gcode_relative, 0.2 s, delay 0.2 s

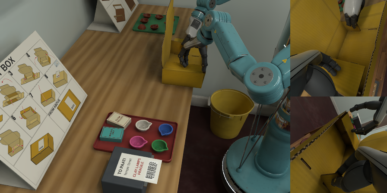R 523 -116 45, 41 0 -91, 9 100 4, 0, tips 13 42 124, 16 52 126, 6 45 63. L 459 99 92, -13 10 -99, -84 51 17, 68, tips 15 -4 124, 21 -90 126, 4 -84 124. Base. Camera 444 1048 700, 17 -75 -64, -98 -22 0

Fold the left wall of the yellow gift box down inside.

T2 G91 G1 X6.8 Y4.7 Z-1.1 A-0.2 B0.0 C-11.4 S74.7
T2 M100 (middle) -0.3 -1.5 0.3
